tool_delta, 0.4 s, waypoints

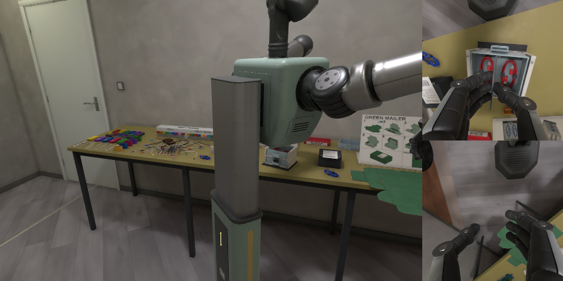R 668 331 724, -1 100 0, -39 0 92, 48, tips 0 -34 145, 23 31 147, 0 32 147, -23 32 147. L 395 503 1438, 12 99 -8, -78 14 61, 0, tips 0 8 144, 23 -6 146, 0 -6 146, -23 -7 146. Base. Camera 659, -1 32 95, 100 4 0

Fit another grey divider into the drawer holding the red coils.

R500500500500500500499t500499500i500500500m500500500r500499500 L499502516499500499500t500476486i500514494m500514494r500513494 B500500500
